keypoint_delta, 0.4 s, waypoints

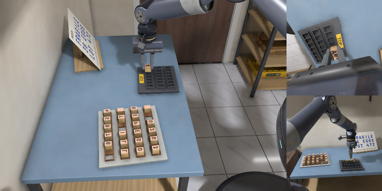R 11 624 876, 1 100 -1, -100 1 -5, 21. Camera 698, -1 67 75, 100 1 0

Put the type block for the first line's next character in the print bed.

R505504514490500500509500501
